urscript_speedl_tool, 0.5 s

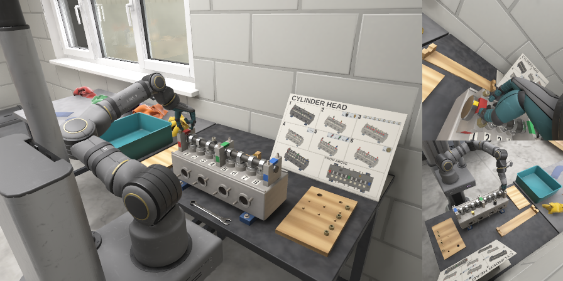R -112 444 1016, 0 100 0, 89 0 46, 12, tips 19 23 104, 13 58 106, 6 36 62. Base. Camera 1433, -2 44 90, 100 5 0

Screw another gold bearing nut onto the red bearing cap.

speedl(in_tool([-0.014, -0.009, 0.000, 0.00, 0.00, 0.00]), a=5)
rq_move(212)
set_thumb([-0.001, -0.006, 0.002])
set_index([0.000, 0.000, 0.000])
set_middle([0.000, 0.000, 0.000])
set_base([0.000, 0.000, 0.000])
